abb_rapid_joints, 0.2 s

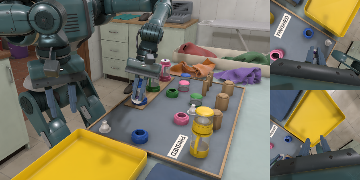R joints 122 79 -116 113 -83 92 -113, 381 -384 1015, 0 0 -100, -56 -83 0, 34. L joints 94 5 -103 83 -74 60 0, 431 -111 936, -8 -33 -94, -95 -27 17, 11. Torso joints 402. Base. Camera 755 -716 1291, -43 79 -43, 88 48 0
T_ROB_R: MoveAbsJ [121.8,79.3,-116.5,113.1,-82.6,92.3,-113.0], vmax, fine, tool0;
T_ROB_R: g_MoveTo 34.0;
T_ROB_L: MoveAbsJ [94.2,5.3,-103.4,83.1,-74.4,60.3,0.2], vmax, fine, tool0;
T_ROB_L: g_MoveTo 10.9;
Set_torso [401.6];
Set_base [0.0,0.0,0.0];

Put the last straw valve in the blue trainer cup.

T_ROB_R: MoveAbsJ [121.8,79.2,-116.5,113.2,-82.6,92.4,-113.0], vmax, fine, tool0;
T_ROB_L: MoveAbsJ [91.6,11.0,-97.7,82.9,-68.8,62.1,-13.0], vmax, fine, tool0;
T_ROB_L: g_MoveTo 6.6;
Set_base [-0.1,0.1,0.0];
